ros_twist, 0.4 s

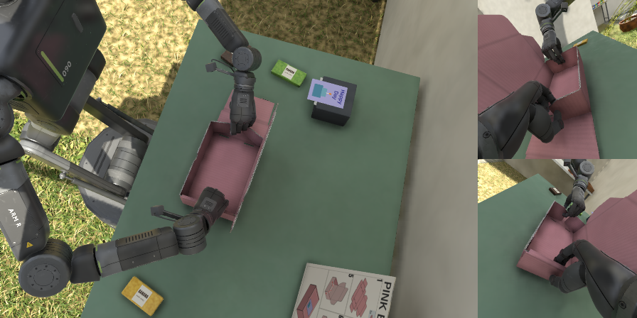R 425 -171 55, -2 5 -100, 15 99 4, 11, tips 14 30 124, 22 55 124, 7 56 123, -10 43 55, -22 42 51. L 421 80 39, -4 -32 -95, -31 90 -30, 0, tips 17 -37 106, 19 -51 108, 6 -45 63, -10 -43 56, -22 -42 51. Base. Camera 544 -383 1153, -7 32 -94, 96 29 3

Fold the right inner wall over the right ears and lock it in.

right_twist: {linear: {x: 0.005, y: -0.003, z: 0.138}, angular: {x: 0.00, y: 0.00, z: 0.00}}
right_gripper: {position: 0.042}
right_thumb: {thumb_x: 0.004, thumb_y: -0.028, thumb_z: 0.001}
right_index: {index_x: 0.002, index_y: 0.058, index_z: 0.001}
right_middle: {middle_x: -0.003, middle_y: 0.056, middle_z: 0.002}
right_ring: {ring_x: 0.000, ring_y: -0.005, ring_z: 0.010}
right_little: {little_x: -0.002, little_y: -0.003, little_z: 0.011}
left_twist: {linear: {x: 0.001, y: -0.001, z: 0.000}, angular: {x: 0.00, y: 0.00, z: 0.00}}
left_gripper: {position: 0.000}
left_thumb: {thumb_x: 0.000, thumb_y: 0.000, thumb_z: 0.000}
left_index: {index_x: 0.000, index_y: 0.000, index_z: 0.000}
left_middle: {middle_x: 0.000, middle_y: 0.000, middle_z: 0.000}
left_ring: {ring_x: 0.000, ring_y: 0.000, ring_z: 0.000}
left_little: {little_x: 0.000, little_y: 0.000, little_z: 0.000}
cmd_vel: {linear: {x: 0.000, y: 0.000}, angular: {z: 0.000}}
